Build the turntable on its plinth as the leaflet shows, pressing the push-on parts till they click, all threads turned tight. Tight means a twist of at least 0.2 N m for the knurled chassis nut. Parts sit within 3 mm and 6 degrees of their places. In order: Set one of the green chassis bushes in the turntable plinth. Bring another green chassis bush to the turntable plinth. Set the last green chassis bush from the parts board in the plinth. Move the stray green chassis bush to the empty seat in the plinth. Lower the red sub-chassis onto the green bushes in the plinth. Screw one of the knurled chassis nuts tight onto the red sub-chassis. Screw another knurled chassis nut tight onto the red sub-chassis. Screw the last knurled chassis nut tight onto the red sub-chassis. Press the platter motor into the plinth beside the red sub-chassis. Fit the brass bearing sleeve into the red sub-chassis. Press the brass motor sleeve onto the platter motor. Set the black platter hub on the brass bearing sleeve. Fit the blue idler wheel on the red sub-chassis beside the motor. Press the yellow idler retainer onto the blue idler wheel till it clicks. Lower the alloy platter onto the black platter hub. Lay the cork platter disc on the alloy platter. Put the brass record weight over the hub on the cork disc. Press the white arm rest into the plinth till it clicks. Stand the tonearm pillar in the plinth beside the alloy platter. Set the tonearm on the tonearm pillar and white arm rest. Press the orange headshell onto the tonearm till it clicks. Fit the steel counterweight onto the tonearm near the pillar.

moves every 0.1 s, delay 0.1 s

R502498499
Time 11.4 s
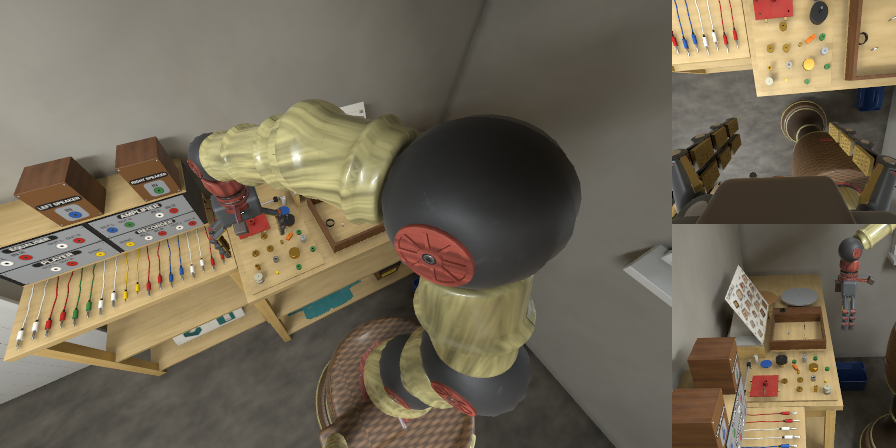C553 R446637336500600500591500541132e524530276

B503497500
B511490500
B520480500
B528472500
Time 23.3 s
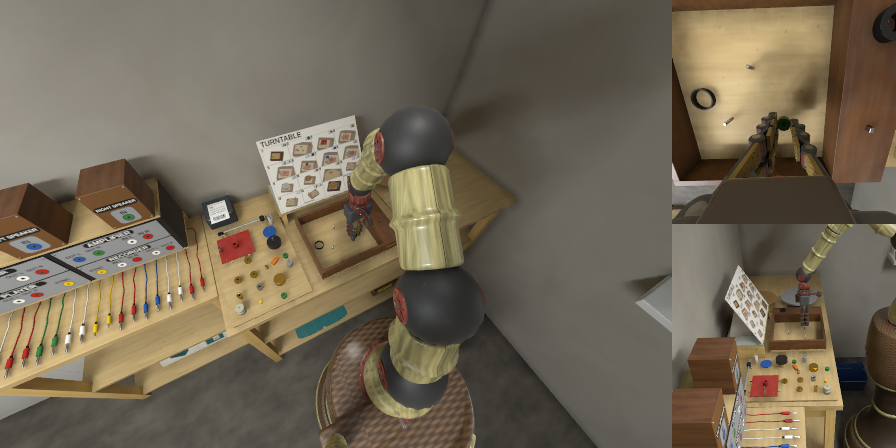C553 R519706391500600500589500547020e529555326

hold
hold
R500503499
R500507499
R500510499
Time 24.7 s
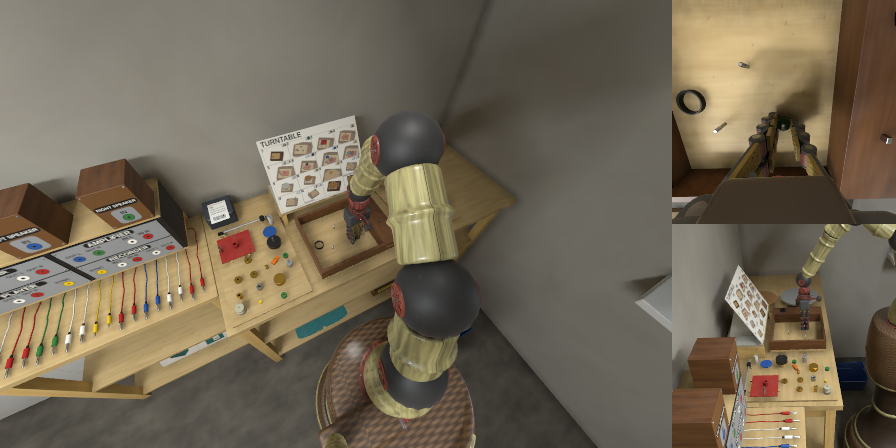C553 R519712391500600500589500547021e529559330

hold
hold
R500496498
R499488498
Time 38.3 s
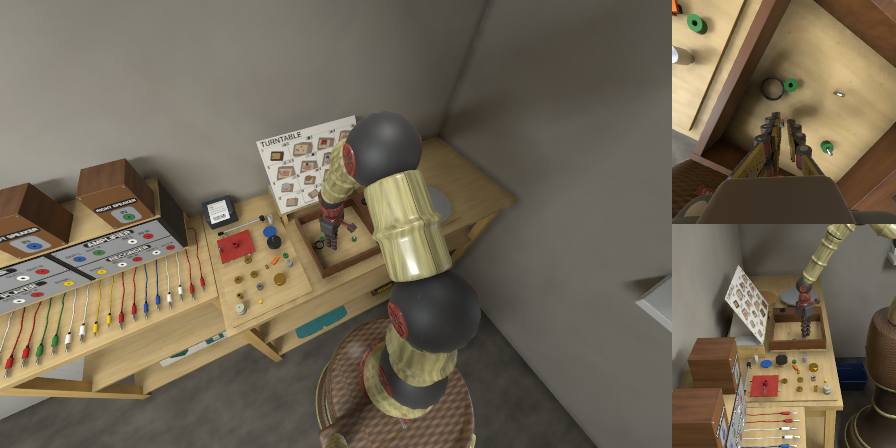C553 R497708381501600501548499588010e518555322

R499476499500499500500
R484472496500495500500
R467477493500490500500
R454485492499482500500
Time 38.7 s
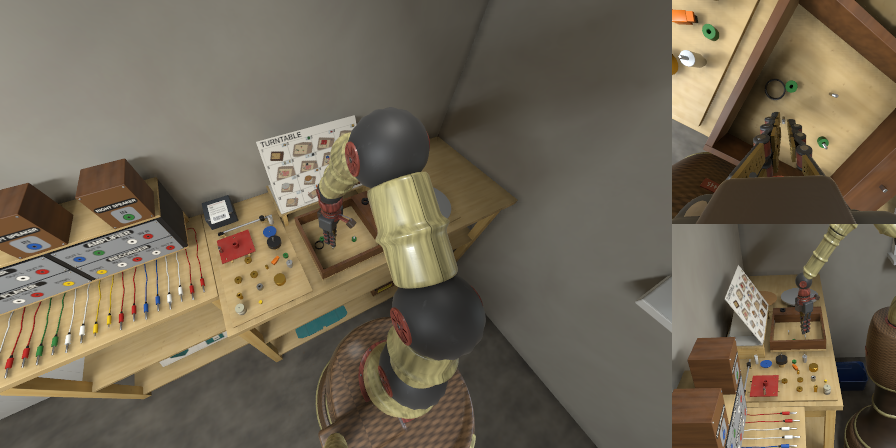C553 R491700380500600501543499590017e516550316

R449492491499476500500
R448496491499475501500
R449498490499475501500
R450500490499474501500
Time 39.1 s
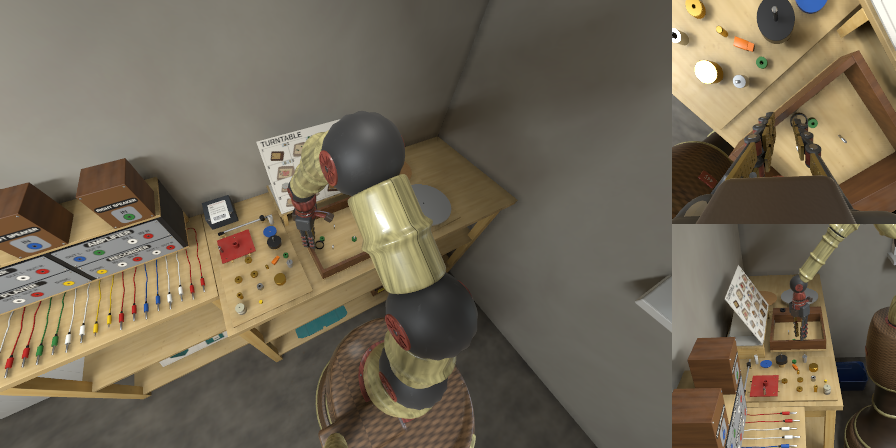C553 R470696376501600500510500599028e506552314

R452505491500474502500
R462516493500483502500
R475525495
R488525497500499501500
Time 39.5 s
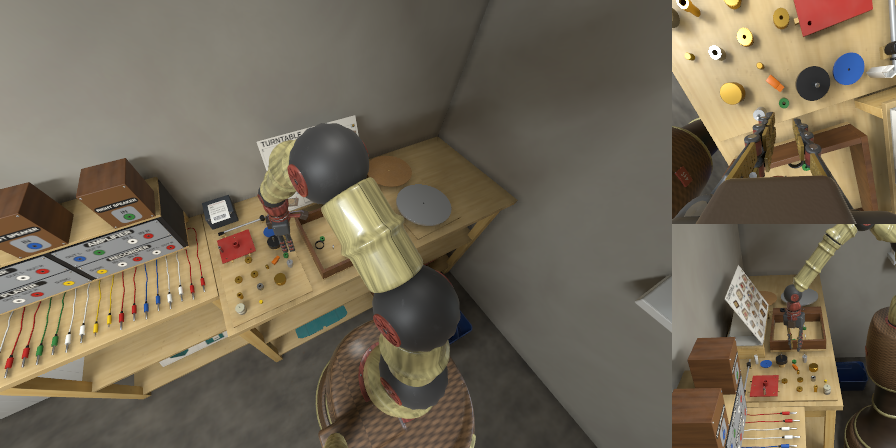C553 R451701373501600500480500598028e496558317

R498519499
R503511499
R503505499
R501502499
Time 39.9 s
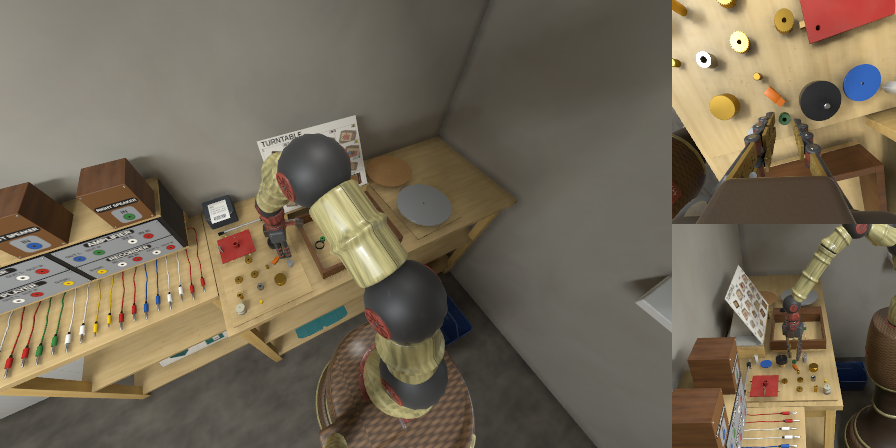C553 R449709372500600500480500598028e494562318

hold
R501500500
hold
hold
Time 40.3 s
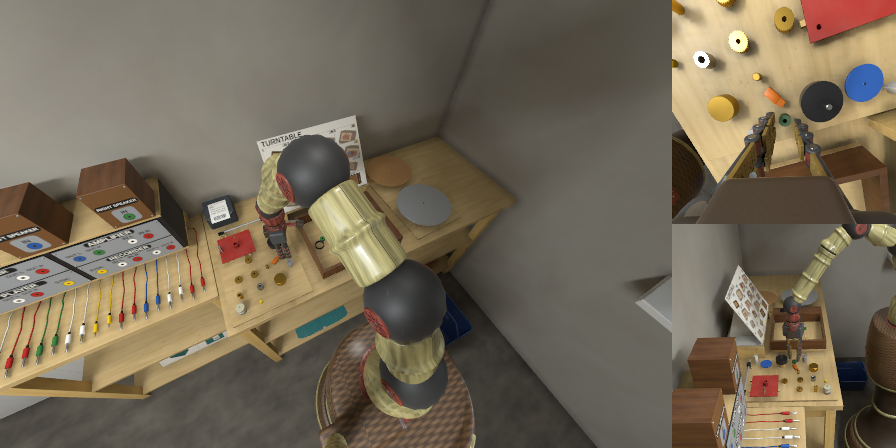C553 R449710372500600500480500598028e494562319

hold
hold
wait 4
R501504500
R500509500
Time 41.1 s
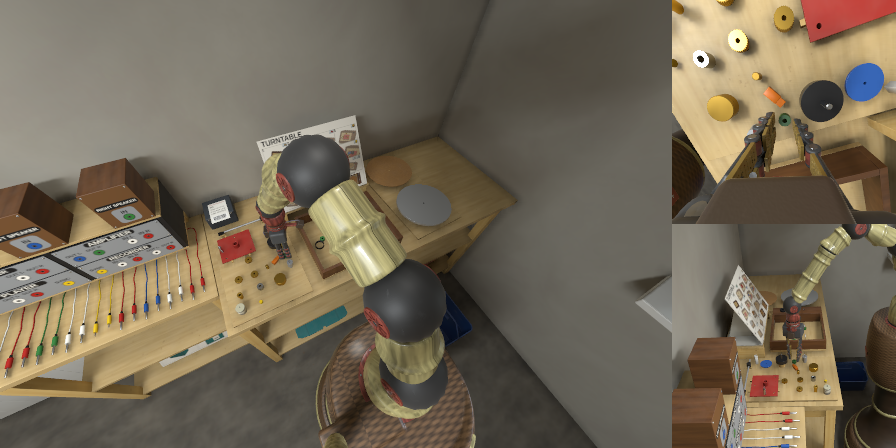C553 R449711372500600500480500598028e493563319

R501510500
R501506500
R501502500
R501500499
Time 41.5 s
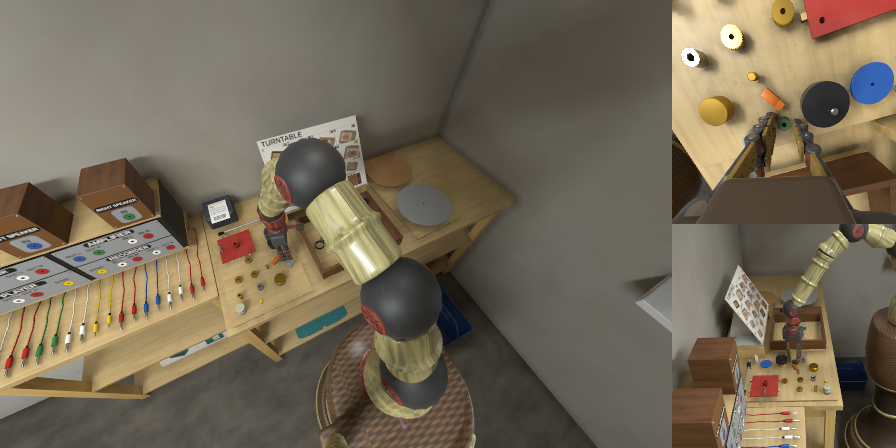C553 R449715372500600500480500598028e492565321

hold
hold
R501498500
hold
R501498500500500500472
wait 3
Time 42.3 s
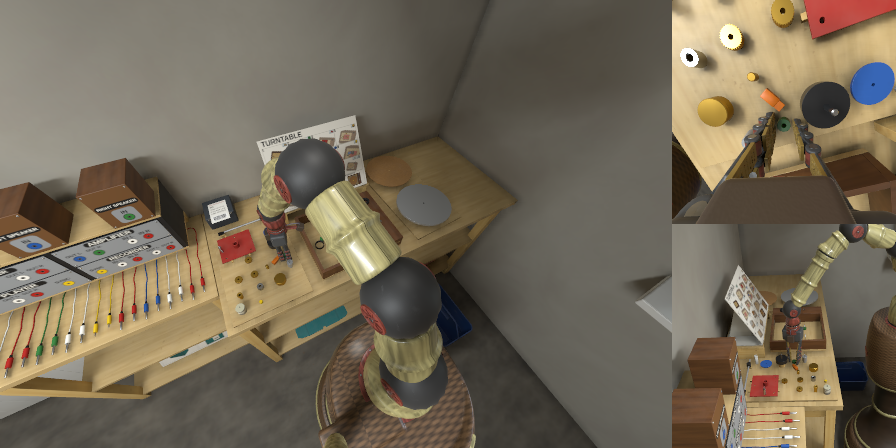C553 R448715372500600500480500598028e492565321

hold
hold
hold
hold
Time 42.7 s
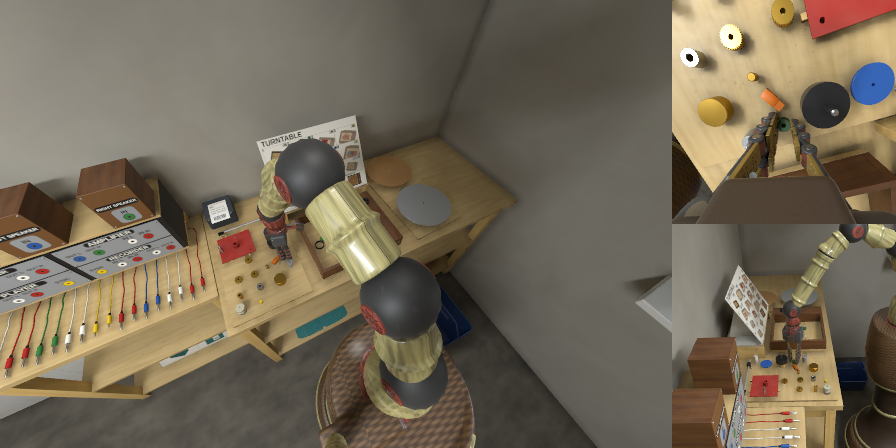C553 R448715372500600500480500598020e492565321

hold
hold
hold
hold
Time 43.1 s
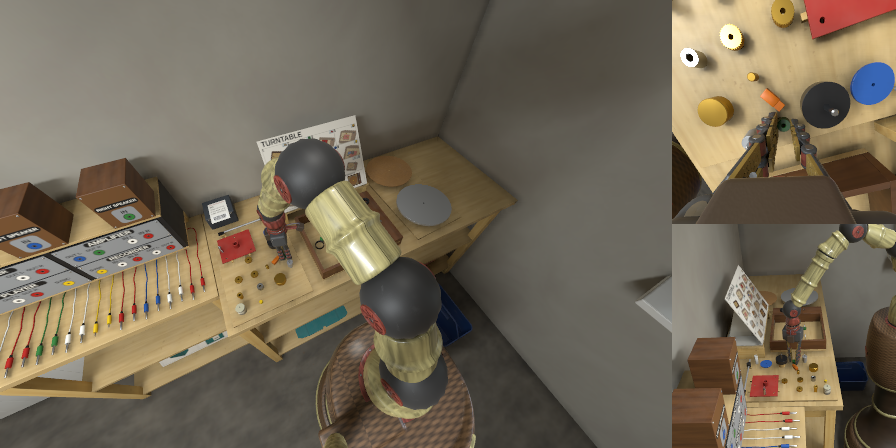C553 R448715372500600500480500598019e492565321

R502488500
R504476501
R511464506
R521461511
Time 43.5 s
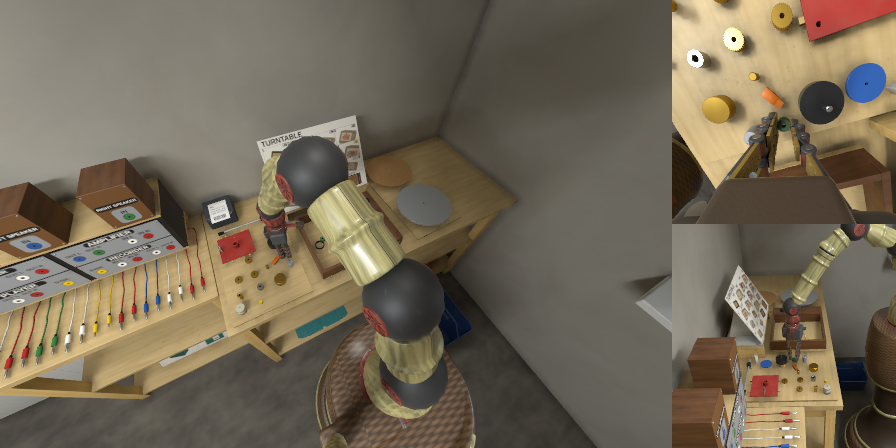C553 R450709373500600500480500598019e496560318

R530466519
R537477525
R542488527
R543493528
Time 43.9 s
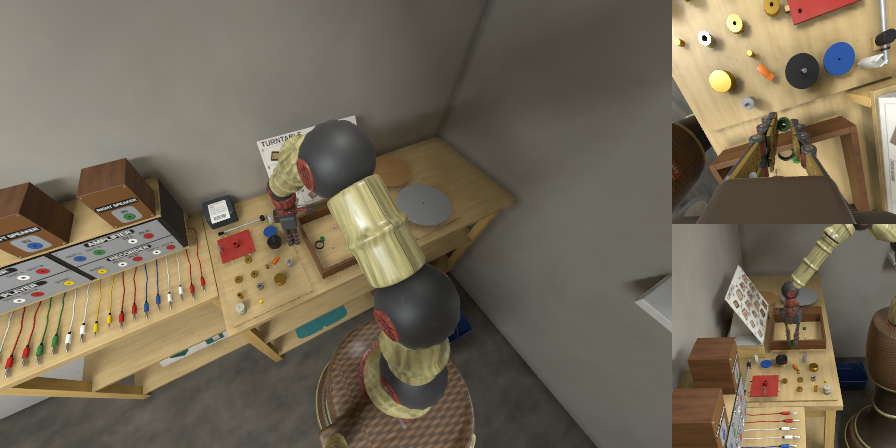C553 R463696382499600500480500598019e505555319

R543495528
R544497528
R544498528
R544500527
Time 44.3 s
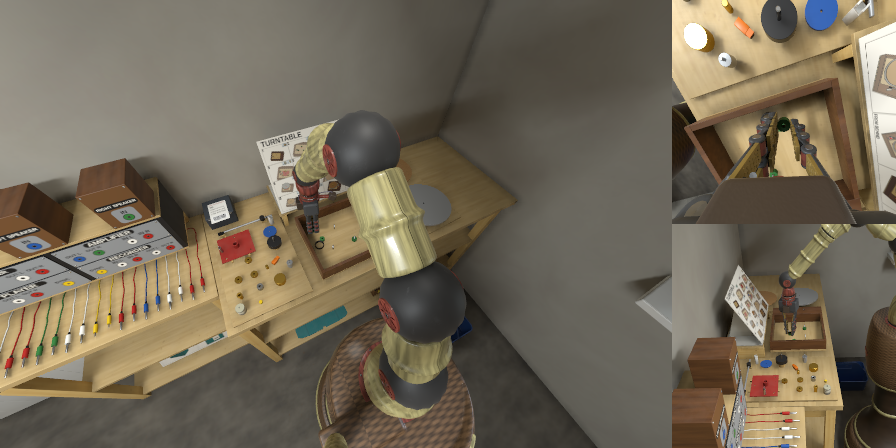C553 R481695395499600500480500598019e514556325

R540503525
R533506521
R521509512
R509510504
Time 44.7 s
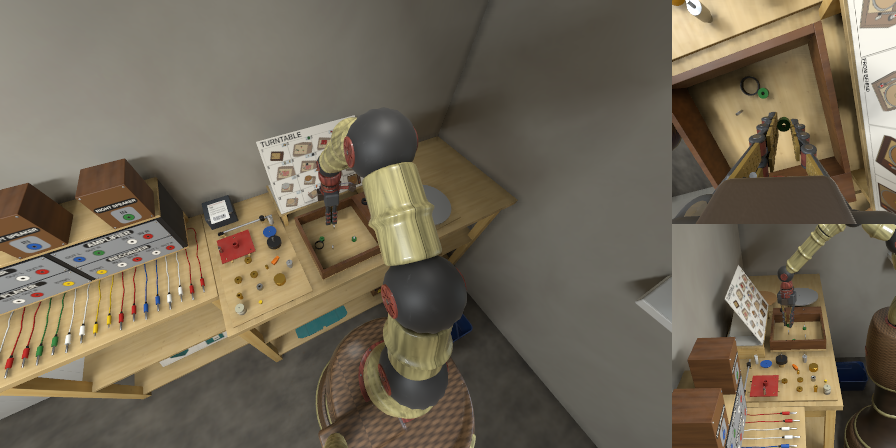C554 R496697405500600499480500598019e519559330

R502508500
R500505499500500500500
R500502499
R501501499
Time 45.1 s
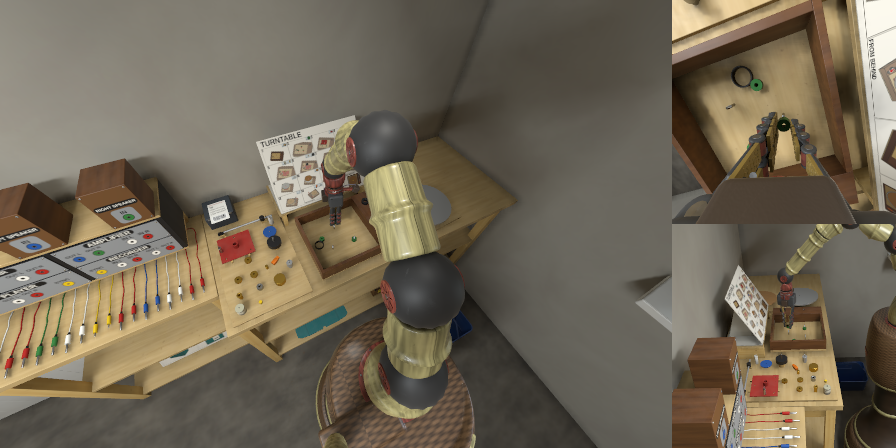C553 R498701406500600500480500598019e520561332

hold
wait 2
R500498499
hold
R499498499
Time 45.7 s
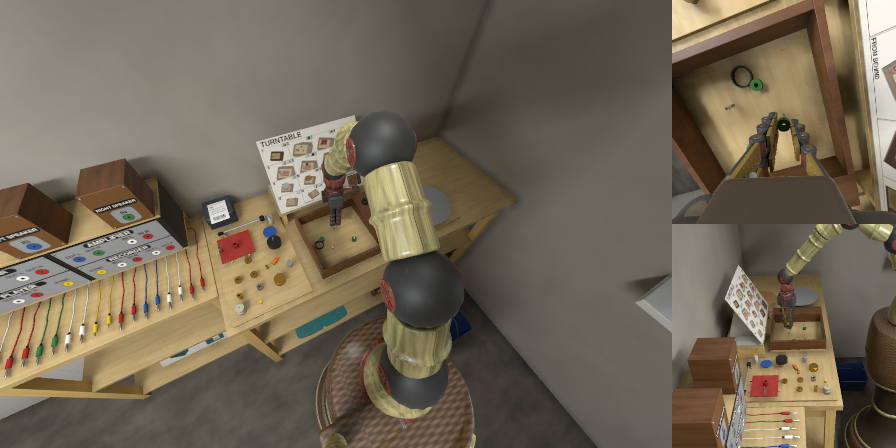C553 R498702406500600500480500598019e519561332

hold
hold
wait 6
R501503498
R501507498
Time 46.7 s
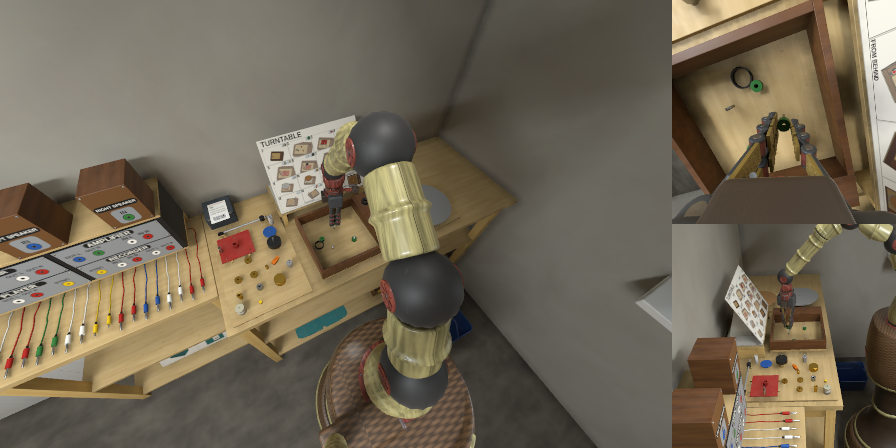C553 R497702406500600500480500598019e519561332

R501508499
R500505500
R500504499
R501503499
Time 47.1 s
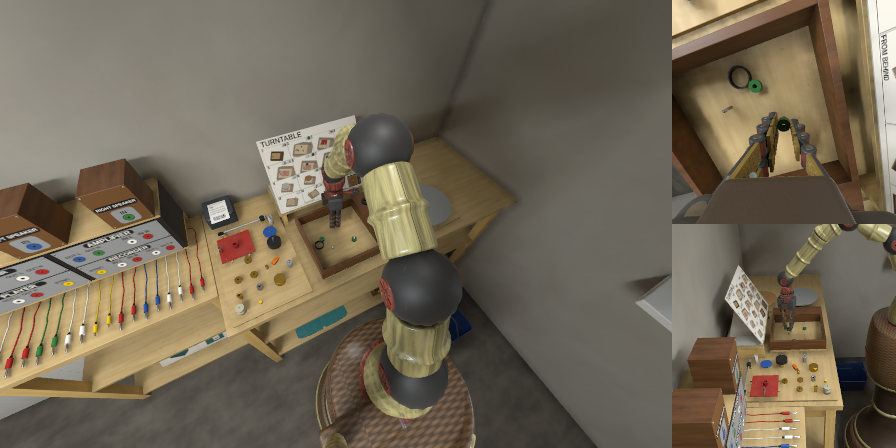C554 R497705405500600500480500598019e519563334

R501501499
hold
hold
R500503499
R501508499
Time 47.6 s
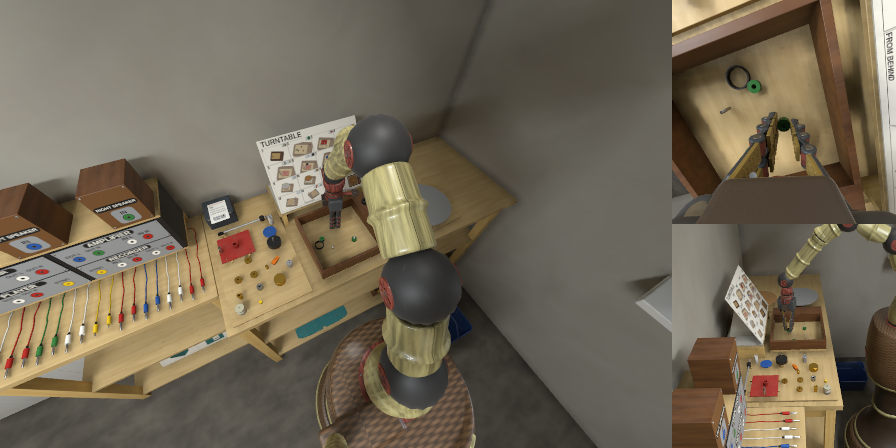C553 R497706405500600500480500598019e519563334

R501510499
R500510499
R500508499
R501506499
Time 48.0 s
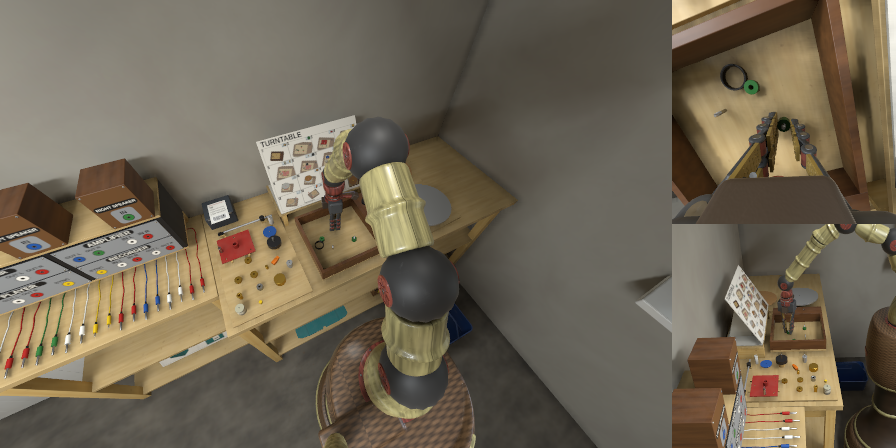C554 R497711405500600499480501598019e518566336

hold
hold
R501500498500500500511
hold
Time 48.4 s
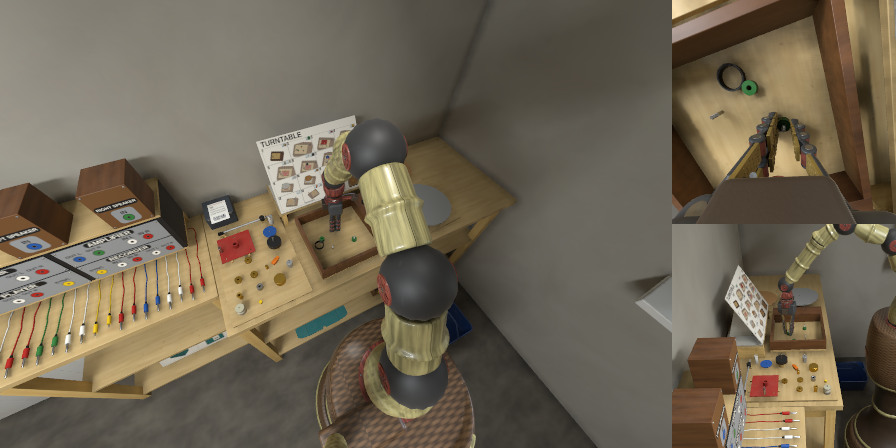C553 R497712406500600500480500598019e518566337

hold
hold
hold
hold
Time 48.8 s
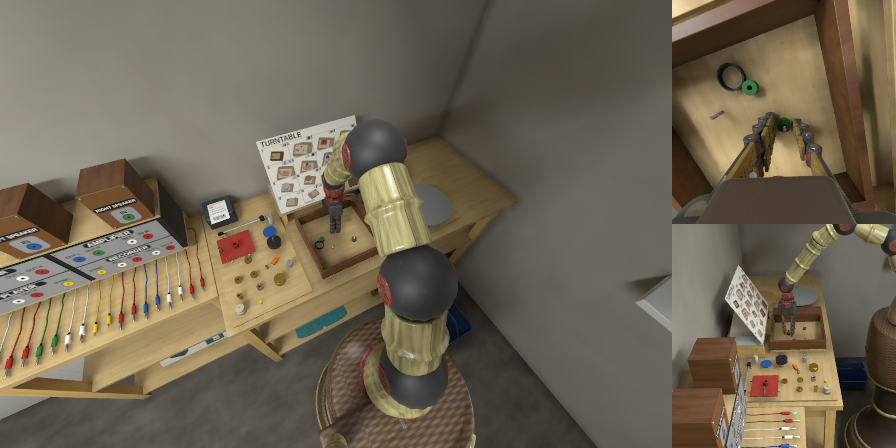C554 R497713405500600500480500598031e518567337

hold
R500493500
R500489500
R501487499
